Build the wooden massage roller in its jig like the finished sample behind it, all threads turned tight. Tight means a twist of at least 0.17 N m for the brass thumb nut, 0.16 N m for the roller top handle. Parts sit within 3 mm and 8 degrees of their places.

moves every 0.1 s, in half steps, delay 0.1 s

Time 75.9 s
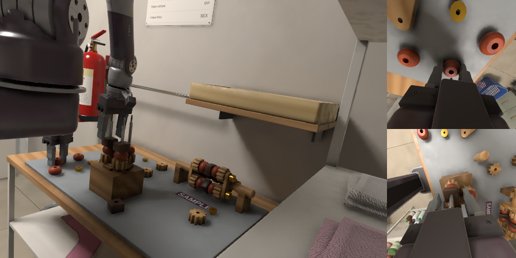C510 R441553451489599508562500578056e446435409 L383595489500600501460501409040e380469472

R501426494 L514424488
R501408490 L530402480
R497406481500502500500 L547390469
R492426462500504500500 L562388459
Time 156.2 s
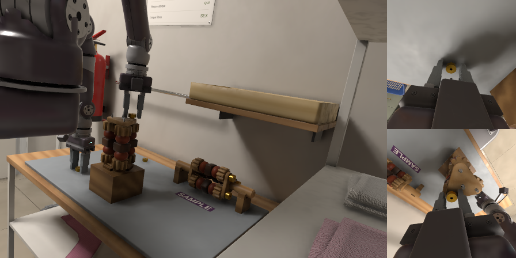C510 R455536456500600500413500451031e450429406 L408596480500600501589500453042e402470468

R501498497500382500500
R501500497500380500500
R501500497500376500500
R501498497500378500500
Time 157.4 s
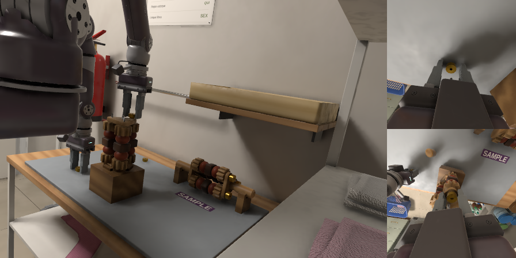C510 R455536456499600500600501498031e450430406 L408596480500600501589500453042e402470468

R499498496500376500500
R501498497500378500500
R501498497500380500500
R501500497502378499500
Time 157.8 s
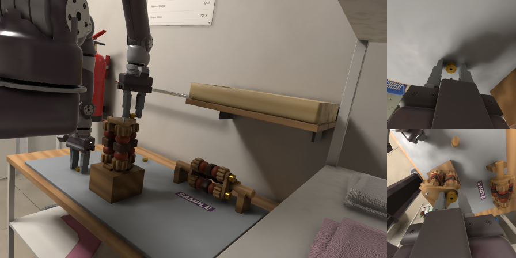C510 R455537456499600500566501576031e450430406 L408596480500600501589500453042e402470468

R501498497502376499500
R501498497500378500500
R499498498500378500500
R501498497500386500500
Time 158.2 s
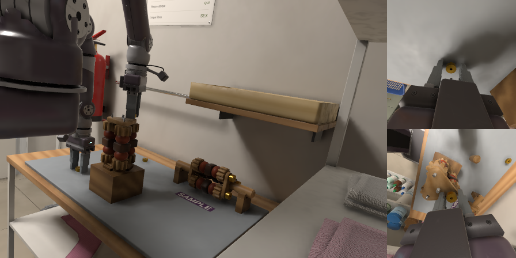C510 R455537456499600500483500599031e450430406 L408596480500600501589500453042e402470468

R499498496502428499500
R499498496502472499500
hold
hold
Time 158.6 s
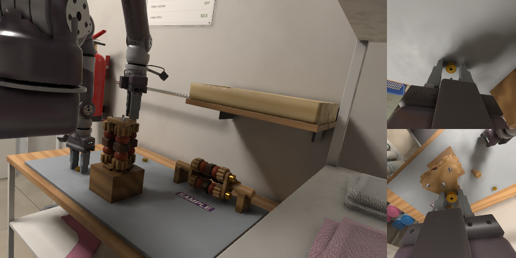C510 R455536456500600500452500588031e450429406 L408596480500600501589500453042e402470468

R501498497500506500489
R501500497500516500500
R501500497500536500500
R501500497500560500500
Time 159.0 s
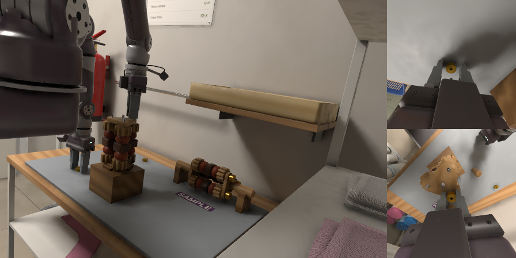C510 R455536456500600500464500593023e450430406 L408596480500600501589500453042e402470468

R501500497500588500497
R501500497500608500500
R501500497500618500500
R501500497500622500500
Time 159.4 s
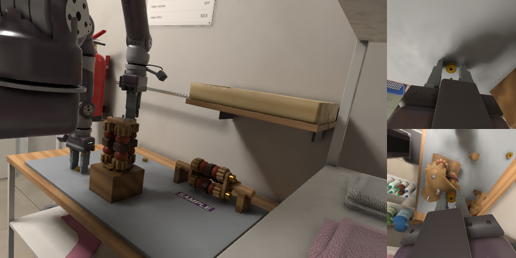C510 R455536456500600500534500594023e450430406 L408596480500600501589500453042e402470468

R501500497501622502500
R501500497501622502500
R501500497500622500500
R501500497500622500500
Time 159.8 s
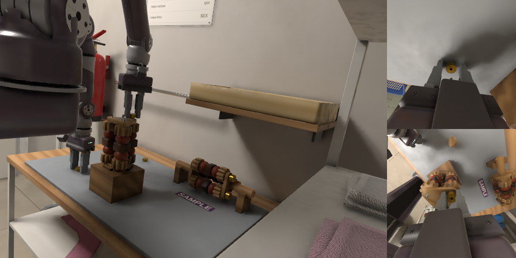C510 R455537456500600500594500534023e450430406 L408596480500600501589500453042e402470468

R501500497500622500500
R499500496500622500500
R499500496500622500500
R498500497500622500500
